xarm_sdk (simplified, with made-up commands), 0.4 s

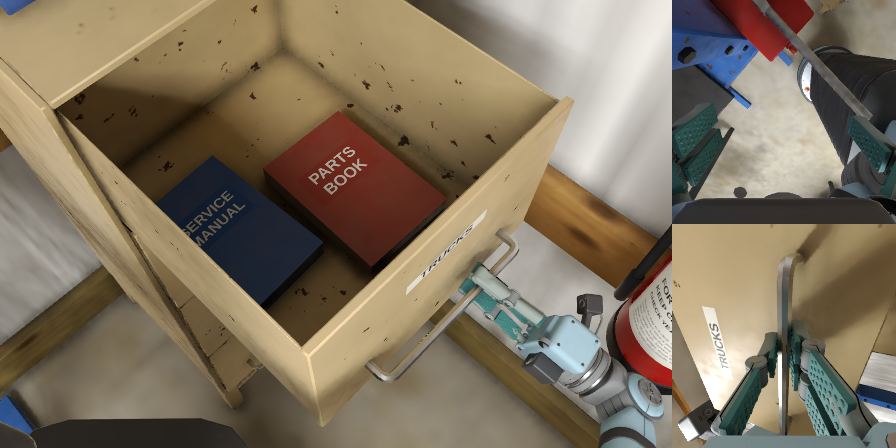R 357 -422 74, 56 76 33, 24 23 -94, 11. L 202 377 259, 0 0 -100, 0 -100 0, 120. Camera 18 -263 821, 49 2 -87, 0 -100 -3
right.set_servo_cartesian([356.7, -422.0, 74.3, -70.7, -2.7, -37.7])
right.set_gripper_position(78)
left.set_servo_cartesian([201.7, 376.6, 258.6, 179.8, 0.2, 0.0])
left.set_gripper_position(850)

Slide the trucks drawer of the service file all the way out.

right.set_servo_cartesian([346.6, -431.4, 76.1, -70.2, -2.8, -37.6])
right.set_gripper_position(2)
left.set_servo_cartesian([203.4, 378.3, 258.0, 179.8, 0.2, 0.0])
